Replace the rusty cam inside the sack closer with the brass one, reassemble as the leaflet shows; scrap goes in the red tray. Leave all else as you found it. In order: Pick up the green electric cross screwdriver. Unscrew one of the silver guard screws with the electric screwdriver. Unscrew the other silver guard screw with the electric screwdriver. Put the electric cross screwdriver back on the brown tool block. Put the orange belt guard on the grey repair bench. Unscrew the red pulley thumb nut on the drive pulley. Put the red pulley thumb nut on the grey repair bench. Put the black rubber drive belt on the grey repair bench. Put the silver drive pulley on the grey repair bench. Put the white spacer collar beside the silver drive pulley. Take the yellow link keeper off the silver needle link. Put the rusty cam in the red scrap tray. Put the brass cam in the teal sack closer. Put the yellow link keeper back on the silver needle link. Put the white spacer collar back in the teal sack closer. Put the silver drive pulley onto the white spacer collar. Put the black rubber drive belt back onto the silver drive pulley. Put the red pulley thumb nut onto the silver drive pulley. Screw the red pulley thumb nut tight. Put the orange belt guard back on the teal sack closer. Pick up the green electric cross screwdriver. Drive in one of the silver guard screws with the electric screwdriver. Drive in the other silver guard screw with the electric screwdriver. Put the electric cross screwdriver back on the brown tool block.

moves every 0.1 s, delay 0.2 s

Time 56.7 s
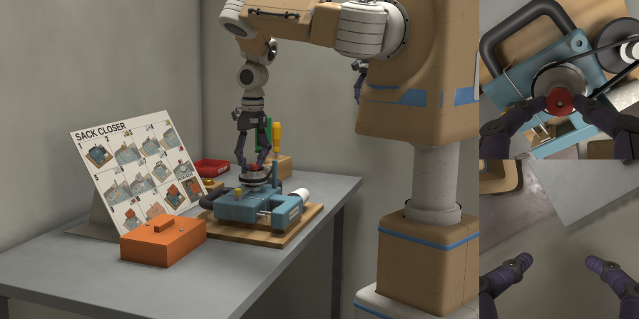C513 R605566737498600505444494583058t500462646i500537647e649484700 L508594633500600500572500569024t500521645i500481646e503496586

L500499498500446500500
L500499498500445500500e500506501
L500498498500446500500
L500498498500446500500e502499502
L499498498500445500500
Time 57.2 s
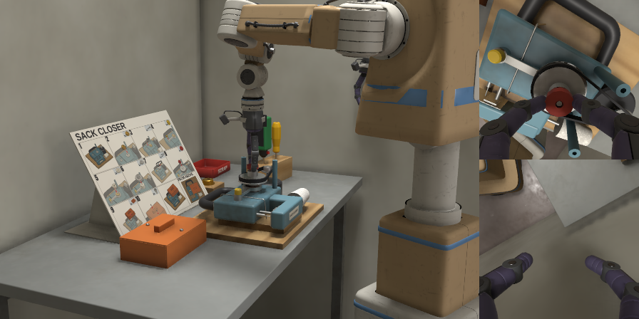C513 R605566737498600505444494583058t500462646i500537647e649484700 L508593633500600500479500598024t500521646i500480646e501501584

L499498498500446500500e501499502
L500499498500447500500e502497503
L500498498500446500500
L500498498500445500500e501500502
L500499498500445500500e502498503
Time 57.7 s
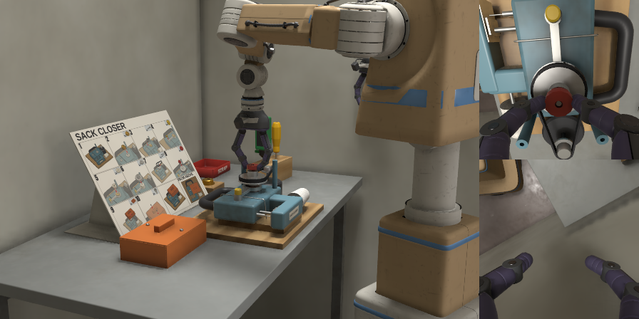C513 R605566737498600505444494583058t500462646i500537647e649484700 L508593633500600500406500535024t500520645i500480646e501501584

L500498498500447500500e503500502
L500498498500445500500e501499503
L500498498500445500500
L500498498500446500500e502502502
L500498498500446500500e503501502
